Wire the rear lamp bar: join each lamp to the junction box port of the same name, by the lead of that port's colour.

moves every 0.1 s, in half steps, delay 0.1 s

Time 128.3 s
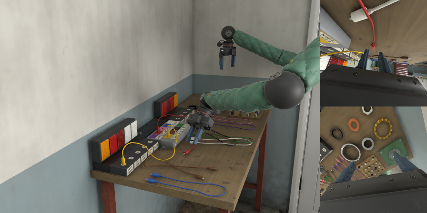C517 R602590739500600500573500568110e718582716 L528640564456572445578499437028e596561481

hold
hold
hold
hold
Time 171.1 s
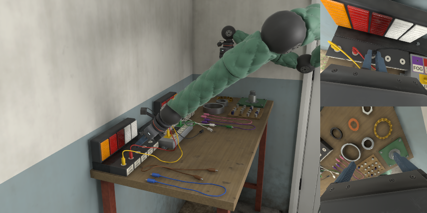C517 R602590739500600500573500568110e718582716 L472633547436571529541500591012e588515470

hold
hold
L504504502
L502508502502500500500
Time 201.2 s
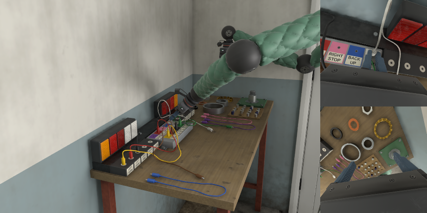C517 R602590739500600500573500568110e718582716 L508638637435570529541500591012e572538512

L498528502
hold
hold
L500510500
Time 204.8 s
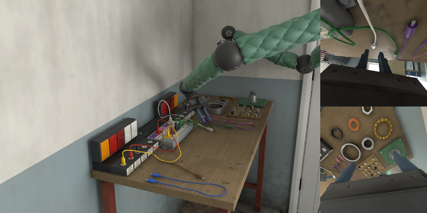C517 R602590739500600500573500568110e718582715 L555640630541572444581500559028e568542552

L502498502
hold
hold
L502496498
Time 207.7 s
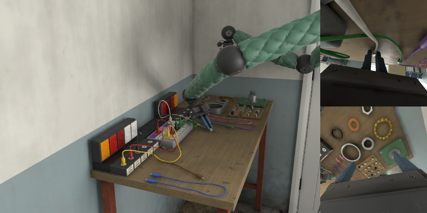C517 R602590739500600500573500568110e718582715 L559649624542572444580500560012e570546549

L502426498500500502500e490468497
L500394498505498510500e484452475
L504382496507498518500e485448461
L501366492510496523500e487438449
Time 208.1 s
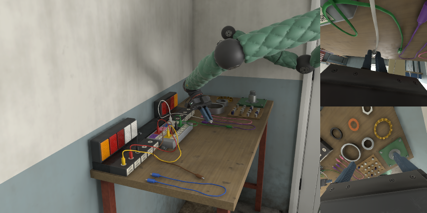C517 R602590739500600500573500568110e718582715 L559634624539575446580502560012e567539544

L503360488512496527500e490436443
L505364480514494527500e496442436
L502366472516494529500e501444428
L495378452516494531500e508444413
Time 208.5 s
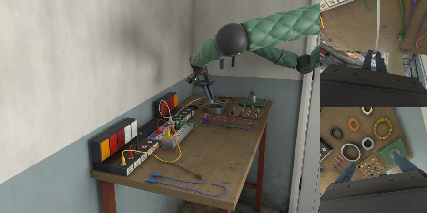C517 R602590739500600500573500568110e718582716 L559606621524586455576512563012e566525527

L490390433518494533500e518446399
L482412407520492533500
L475434389522492535500
L462460380522492535500
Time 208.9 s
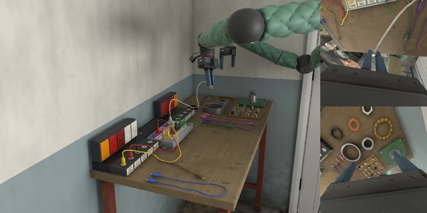C517 R602590739500600500573500568110e718582716 L555585605504595468569521569012e570512502

L448482383524492535500
L431514398526492532500
L412540413528492534500
L403560432528492532500
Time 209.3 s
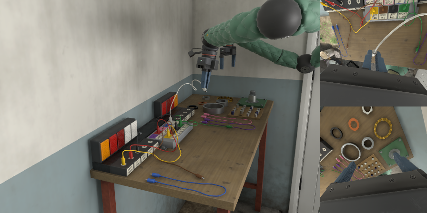C517 R602590738500600500573500568110e718582716 L543585582482597485559523577012e585506473

L400570444528492530500
L397576453530492530500
L393574461530492530500
L384564477530494528500
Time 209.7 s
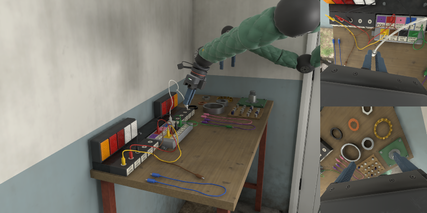C517 R602590739500600500573500568110e718582716 L521600570461592503550518585012e593504462

L376556498530494526500
L373548520528494524500
L370546536527496522500e447540574
L382554542525496520500
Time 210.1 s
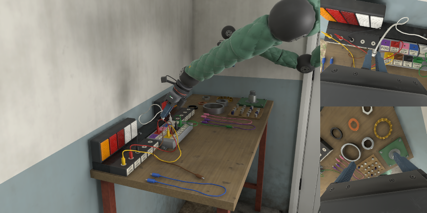C517 R602590739500600500573500568110e718582716 L495611570446582518544509590012e591507465

L404564536523496519500
L451582519517498513500
L492578505513500509500
L524558492
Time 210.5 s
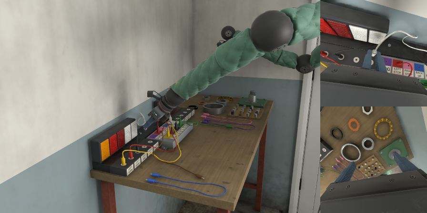C517 R602590739500600500573500568110e718582716 L478626575437572528542501591012e583515477

L535532490
L529512490
L518504495500498500500
L508500499
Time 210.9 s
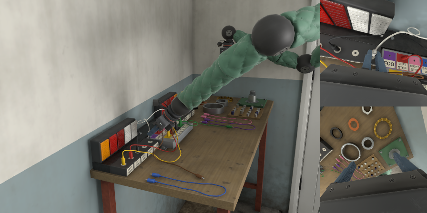C517 R602590739500600500573500568110e718582716 L484633573436571530542500591012e583518477

hold
hold
hold
hold
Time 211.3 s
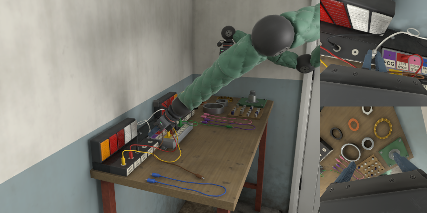C517 R602590739500600500573500568110e718582716 L484633574436571529541500591012e583518477

hold
hold
L504494500
hold
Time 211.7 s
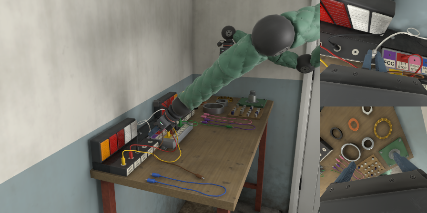C517 R602590739500600500573500568110e718582716 L484633573436571529541500591012e584518477

L504496498
hold
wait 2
L502502502
L498508502
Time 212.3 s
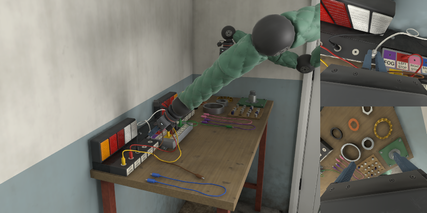C517 R602590739500600500573500568110e718582716 L484633573436571529541500591012e584518477

L500510502
L502508500
L504508500
L504510500
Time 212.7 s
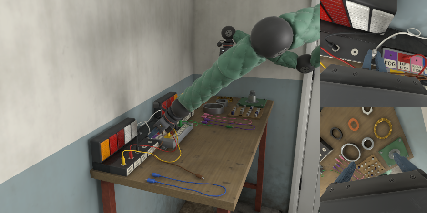C517 R602590739500600500573500568110e718582716 L483636574436571529541500591012e583519478

L504512500
L502516500
L502522500
L500528500e484522533
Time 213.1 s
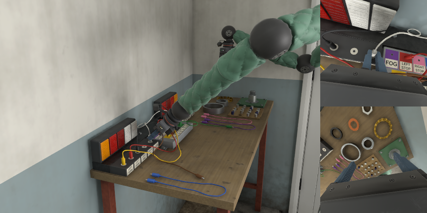C517 R602590739500600500573500568110e718582716 L483638574435570529541500591012e583520479

L500528500
L500518502
L500508500
L502502500
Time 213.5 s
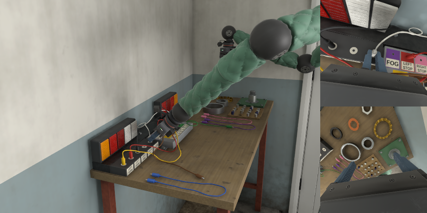C517 R602590739500600500573500568110e717582716 L483639574435569530541500591012e582521480

L502500500
hold
hold
L502500500500500500516
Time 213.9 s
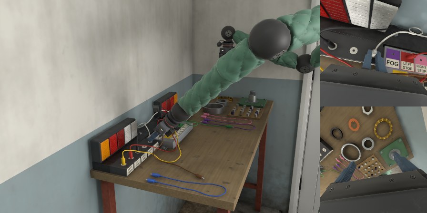C517 R602590739500600500573500568110e718582716 L483639574436571529541499591012e582521480

hold
hold
hold
L510490499
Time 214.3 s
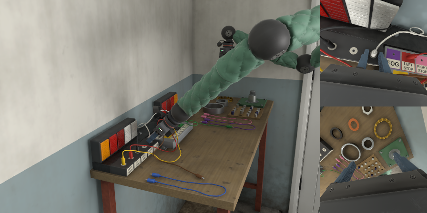C517 R602590739500600500573500568110e718582716 L483640574436571530541499591028e582521480

L525470490
L541446481
L547416477
L547400477496500498500
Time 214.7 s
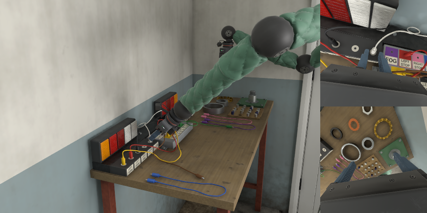C517 R602590739500600500573500568110e718582716 L487635572436571529541499591028e584517475

L540410467485502489500
L537434458475504478500
L537454448468504470500
L546478429461506462500
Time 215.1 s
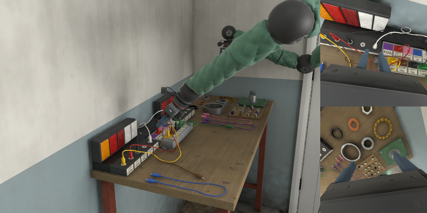C517 R602590739500600500573500568110e718582716 L495618565441578523542505591028e591508465

L550498411455508455500
L556510404452510447500
L556514404454510445500
L554514408456510445500
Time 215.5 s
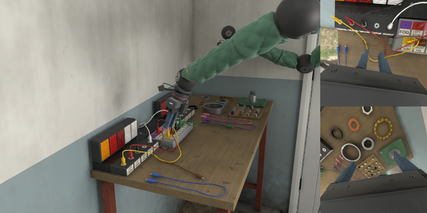C517 R602590739500600500573500568110e718582716 L505617548469595499550517585028e594505461

L554516406458512443500
L554520406460512440500
L552526410462510440500
L551538419464508440500e458542563
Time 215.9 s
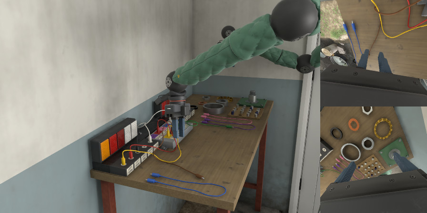C517 R602590739500600500573500568110e718582716 L516620530506596472564517575028e591507464

L548550429468506444500e451548575
L539556447475506452500
L530558466482504463500
L523550478488502477500
